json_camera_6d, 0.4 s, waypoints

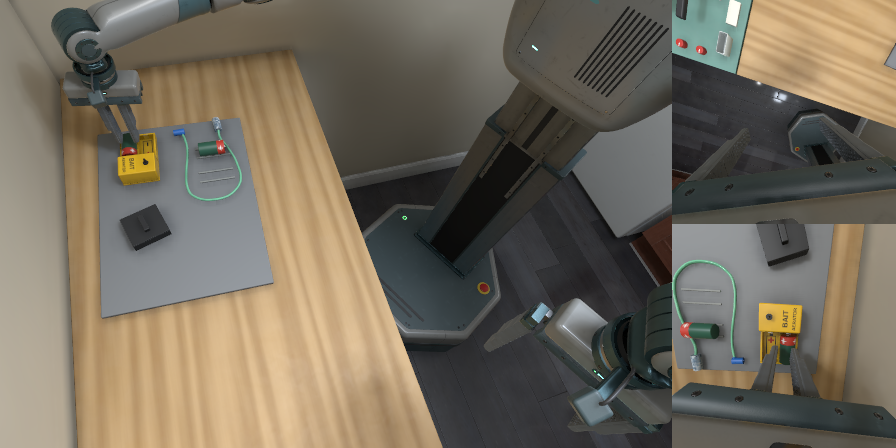R -467 -197 961, -11 48 87, -98 9 -18, 23. L 267 209 574, -11 46 88, -70 -67 27, 128. Base. Camera 1739, 11 -47 -88
{"right": {"position": [-0.467, -0.197, 0.961], "rotation": [0.160, 0.874, -0.458, -0.980, 0.086, -0.177], "gripper": 0.023}, "left": {"position": [0.267, 0.209, 0.574], "rotation": [-0.709, 0.584, -0.395, -0.697, -0.666, 0.267], "gripper": 0.128}, "base": [0.000, 0.000, 0.000]}

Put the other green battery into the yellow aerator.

{"right": {"position": [-0.388, -0.209, 0.958], "rotation": [-0.450, 0.759, -0.471, -0.886, -0.445, 0.129], "gripper": 0.038}, "left": {"position": [0.270, 0.207, 0.574], "rotation": [-0.709, 0.583, -0.397, -0.697, -0.666, 0.266], "gripper": 0.128}, "base": [0.000, 0.000, 0.000]}
